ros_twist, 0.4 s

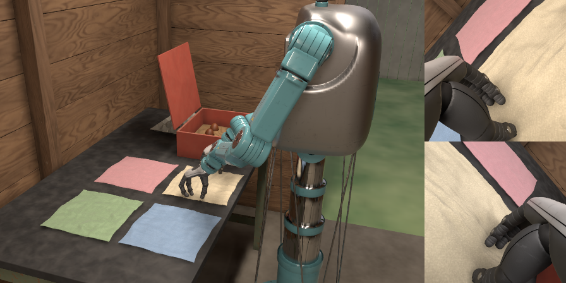R 388 -112 815, 1 0 -100, 100 7 1, 37, tips 15 15 124, 21 62 125, 4 72 126. L 393 91 816, 0 0 -100, -99 11 -1, 34, tips 15 -20 125, 21 -64 126, 4 -75 126. Base. Camera -47 1406 1618, 25 -88 -39, -96 -28 1

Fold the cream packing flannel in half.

right_twist: {linear: {x: 0.000, y: 0.000, z: 0.000}, angular: {x: 0.00, y: 0.00, z: 0.00}}
right_gripper: {position: 0.033}
right_thumb: {thumb_x: 0.000, thumb_y: 0.000, thumb_z: 0.000}
right_index: {index_x: 0.000, index_y: -0.017, index_z: 0.000}
right_middle: {middle_x: 0.000, middle_y: 0.000, middle_z: 0.000}
left_twist: {linear: {x: 0.000, y: 0.000, z: 0.000}, angular: {x: 0.00, y: 0.00, z: 0.00}}
left_gripper: {position: 0.000}
left_thumb: {thumb_x: 0.007, thumb_y: -0.077, thumb_z: -0.027}
left_index: {index_x: -0.002, index_y: 0.041, index_z: -0.019}
left_middle: {middle_x: 0.000, middle_y: 0.026, middle_z: -0.008}
cmd_vel: {linear: {x: 0.000, y: 0.000}, angular: {z: 0.000}}
